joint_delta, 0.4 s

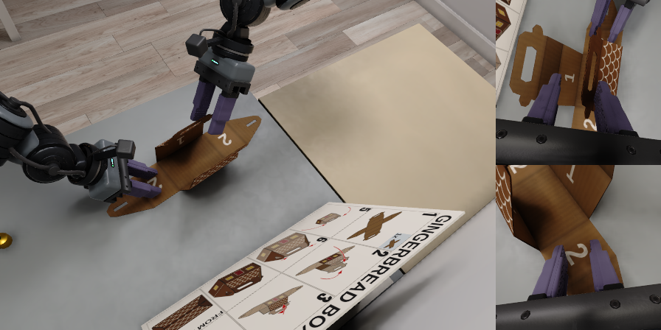R joints 30 54 -61 88 -43 8 -153, 442 -220 20, 16 65 -74, 97 -23 1, 30. L joints 58 21 -89 105 -44 -42 -118, 427 -94 131, 35 -47 -81, -94 -18 -30, 43. Torso joints 586. Base. Camera 775 -294 681, -37 35 -86, 49 86 13

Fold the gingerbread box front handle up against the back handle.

R499499498499501497499500 L521507482508547452450551 B500500500
